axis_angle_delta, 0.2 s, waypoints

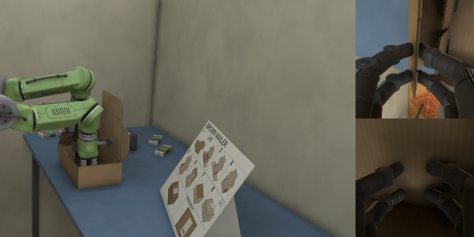R 521 -20 22, 4 26 -97, -1 -97 -26, 24, tips 18 -20 147, 18 21 147, -18 19 146, -18 -19 147. L 520 143 125, 0 42 -91, 1 -91 -42, 0, tips 18 6 147, 18 -8 147, -18 -8 145, -18 6 146. Base. Camera 90 -1362 603, 50 83 -25, 87 -49 9

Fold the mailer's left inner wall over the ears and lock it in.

right position: -0.4 -0.4 -1.8; rotation: 0.12 0.82 0.55 0.5; gripper: 4.5; thumb: 0.0 0.0 0.0; index: 0.0 2.0 0.4; middle: 0.0 3.2 0.4; ring: 0.0 0.0 0.0
left position: 0.2 0.6 -0.2; rotation: -0.98 0.19 0.00 2.9; thumb: 0.0 -0.1 0.0; index: 0.0 0.1 0.0; middle: 0.0 0.0 0.1; ring: 0.0 -0.1 0.0
base: 0.0 0.0 0.0
